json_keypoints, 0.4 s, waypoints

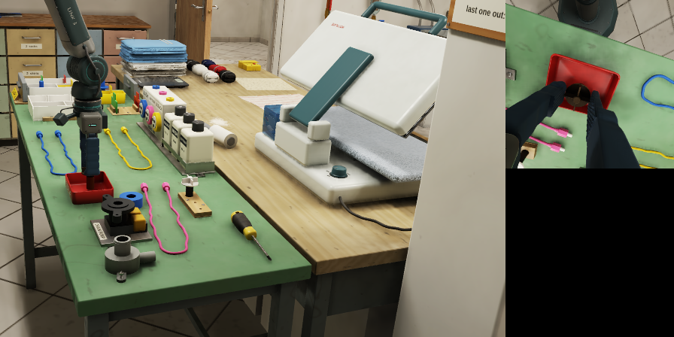R 439 118 68, 0 0 -100, 7 100 0, 40. Base. Camera 75 -1369 640, 46 82 -35, 88 -46 8
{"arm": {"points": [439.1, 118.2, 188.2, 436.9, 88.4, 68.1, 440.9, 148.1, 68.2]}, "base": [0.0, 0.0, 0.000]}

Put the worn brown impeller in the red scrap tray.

{"arm": {"points": [437.7, 118.0, 177.1, 437.0, 93.1, 57.0, 439.9, 143.0, 57.1]}, "base": [0.1, -0.1, 0.000]}
